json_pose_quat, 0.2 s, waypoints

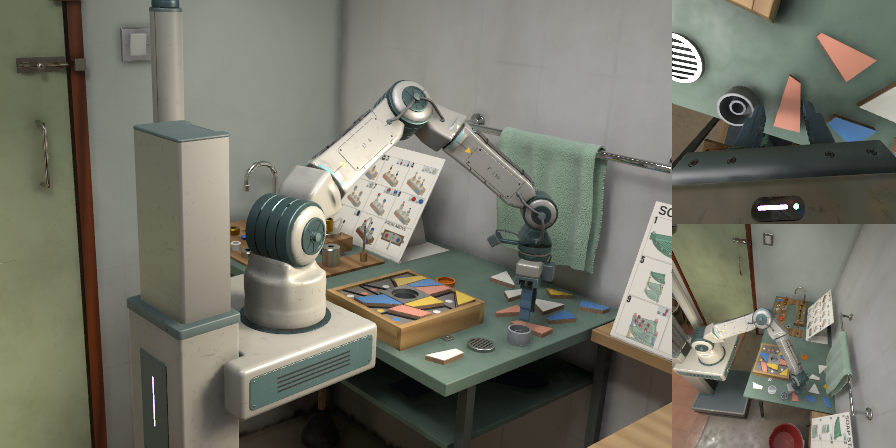R 611 -144 49, -1 0 -100, 92 39 -1, 44. Base. Camera -771 -1030 717, 65 70 -29, 74 -67 3
{"arm": {"position": [0.611, -0.144, 0.049], "rotation": [0.002, -0.552, -0.834, 0.004], "gripper": 0.044}, "base": [0.000, 0.000, 0.000]}

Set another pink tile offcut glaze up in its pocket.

{"arm": {"position": [0.615, -0.146, 0.039], "rotation": [-0.001, -0.564, -0.826, 0.001]}}
